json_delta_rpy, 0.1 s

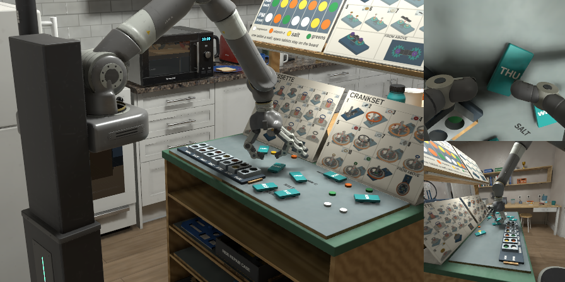R 644 -118 59, 8 -10 -99, 62 -77 13, 35, tips 0 -30 158, 30 123 159, 0 28 161, -30 123 159. Base. Camera -692 -1242 702, 65 69 -32, 73 -69 0

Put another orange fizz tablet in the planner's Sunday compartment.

{"arm": {"position": {"x": 23.5, "y": 2.0, "z": 0.0}, "rotation": {"roll": 0.1, "pitch": 0.0, "yaw": -6.5}, "ring": {"ring_x": 0.0, "ring_y": 0.6, "ring_z": -0.9}}}
